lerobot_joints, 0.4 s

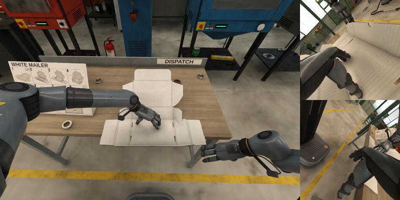R joints 43 103 -104 118 -26 24 44, 306 -306 839, 14 -4 -99, 2 100 -4, 96, tips 17 -13 122, 29 106 123, 6 107 124, -18 107 121. L joints 68 43 -92 92 113 -35 -60, 491 15 817, 1 -3 -100, 18 98 -3, 96, tips 17 13 122, 29 -106 123, 6 -107 125, -18 -106 121. Torso joints 713. Base. Head 0 50. Camera 121 2 1464, 65 0 -76, 0 -100 0
{"right_j1.pos": 42.7, "right_j2.pos": 103.2, "right_j3.pos": -103.9, "right_j4.pos": 118.1, "right_j5.pos": -26.1, "right_j6.pos": 23.5, "right_j7.pos": 43.6, "right_grip.pos": 100, "right_thumb_x.pos": 16.8, "right_thumb_y.pos": -12.7, "right_thumb_z.pos": 121.9, "right_index_x.pos": 29.0, "right_index_y.pos": 105.8, "right_index_z.pos": 123.2, "right_middle_x.pos": 5.6, "right_middle_y.pos": 107.1, "right_middle_z.pos": 124.5, "right_ring_x.pos": -18.0, "right_ring_y.pos": 106.8, "right_ring_z.pos": 120.9, "left_j1.pos": 67.9, "left_j2.pos": 43.4, "left_j3.pos": -92.4, "left_j4.pos": 92.2, "left_j5.pos": 113.0, "left_j6.pos": -35.0, "left_j7.pos": -59.8, "left_grip.pos": 100, "left_thumb_x.pos": 16.9, "left_thumb_y.pos": 12.9, "left_thumb_z.pos": 121.9, "left_index_x.pos": 29.1, "left_index_y.pos": -106.4, "left_index_z.pos": 123.3, "left_middle_x.pos": 5.6, "left_middle_y.pos": -106.7, "left_middle_z.pos": 124.9, "left_ring_x.pos": -17.9, "left_ring_y.pos": -106.4, "left_ring_z.pos": 121.0, "t1.pos": 713.3, "forward.pos": 0.0, "left.pos": 0.0, "turn_left.pos": 0.0, "pan.pos": 0.0, "tilt.pos": 50.0}

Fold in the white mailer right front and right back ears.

{"right_j1.pos": 45.1, "right_j2.pos": 98.1, "right_j3.pos": -105.9, "right_j4.pos": 121.3, "right_j5.pos": -33.5, "right_j6.pos": 16.3, "right_j7.pos": 52.7, "right_grip.pos": 100, "right_thumb_x.pos": 17.3, "right_thumb_y.pos": -12.7, "right_thumb_z.pos": 121.4, "right_index_x.pos": 28.6, "right_index_y.pos": 105.8, "right_index_z.pos": 123.3, "right_middle_x.pos": 5.6, "right_middle_y.pos": 107.3, "right_middle_z.pos": 125.0, "right_ring_x.pos": -17.7, "right_ring_y.pos": 106.8, "right_ring_z.pos": 120.4, "left_j1.pos": 69.2, "left_j2.pos": 40.6, "left_j3.pos": -95.4, "left_j4.pos": 90.1, "left_j5.pos": 110.6, "left_j6.pos": -35.2, "left_j7.pos": -56.1, "left_grip.pos": 100, "left_thumb_x.pos": 16.7, "left_thumb_y.pos": 12.6, "left_thumb_z.pos": 121.8, "left_index_x.pos": 29.4, "left_index_y.pos": -105.5, "left_index_z.pos": 123.9, "left_middle_x.pos": 5.6, "left_middle_y.pos": -114.8, "left_middle_z.pos": 123.9, "left_ring_x.pos": -18.2, "left_ring_y.pos": -106.6, "left_ring_z.pos": 120.9, "t1.pos": 712.3, "forward.pos": 0.0, "left.pos": 0.0, "turn_left.pos": 0.0, "pan.pos": 0.0, "tilt.pos": 50.0}
